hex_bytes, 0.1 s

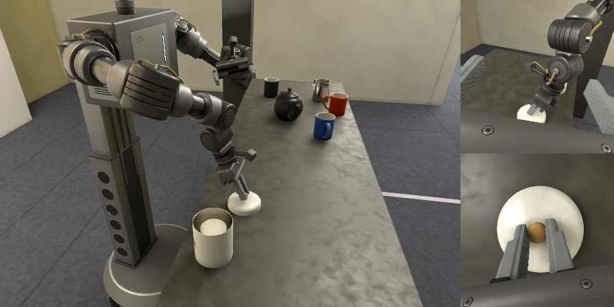R 42 605 777, 39 91 -11, -27 0 -96, 19. L 17 317 1017, 10 7 -99, -98 17 -9, 110. Camera 651, 0 51 86, 100 0 0

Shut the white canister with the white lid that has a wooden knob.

84E8127437DC80F834F0D800800800800800800000
